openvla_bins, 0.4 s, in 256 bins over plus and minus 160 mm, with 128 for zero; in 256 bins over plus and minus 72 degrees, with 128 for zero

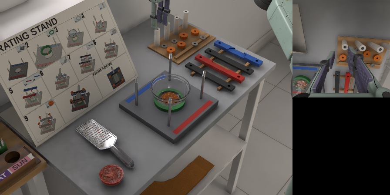R 42 -265 1397, -1 75 67, 64 -51 58, 33. Base. Camera 882, 0 -73 -68

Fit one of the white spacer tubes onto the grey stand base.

125 125 138 129 128 128 70 128 128 128
